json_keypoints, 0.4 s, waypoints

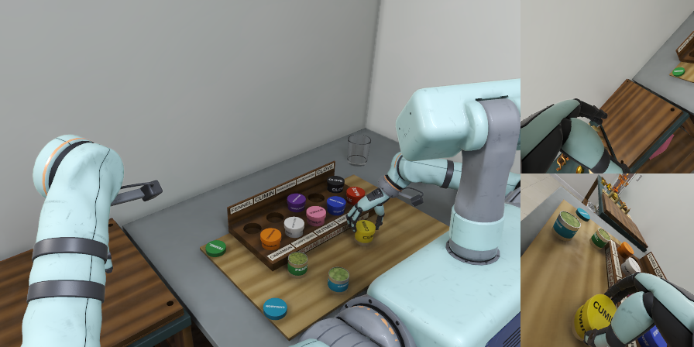R 423 -266 61, 0 0 -100, 54 84 0, 47, tips 13 10 105, 18 70 105, 3 70 105. L 374 418 384, 0 0 -100, -100 0 0, 81, tips 13 10 103, 18 -89 104, 3 -90 105. Base. Camera -175 517 810, 69 -50 -52, -60 -80 -2
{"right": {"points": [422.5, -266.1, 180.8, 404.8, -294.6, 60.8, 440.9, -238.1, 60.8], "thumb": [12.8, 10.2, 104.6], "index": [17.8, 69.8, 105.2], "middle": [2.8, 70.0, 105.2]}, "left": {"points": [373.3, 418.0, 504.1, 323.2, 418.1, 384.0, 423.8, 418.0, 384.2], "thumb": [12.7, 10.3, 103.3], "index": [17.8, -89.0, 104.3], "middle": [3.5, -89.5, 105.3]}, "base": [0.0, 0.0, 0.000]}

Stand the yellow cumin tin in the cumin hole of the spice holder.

{"right": {"points": [448.6, -247.9, 230.8, 434.7, -270.2, 110.9, 462.8, -226.3, 110.8], "thumb": [15.8, 45.1, 94.7], "index": [17.1, 45.2, 100.3], "middle": [3.9, 55.6, 102.2]}, "left": {"points": [372.8, 417.7, 503.7, 322.4, 417.7, 383.7, 423.0, 417.6, 383.6]}, "base": [0.0, 0.4, 0.000]}
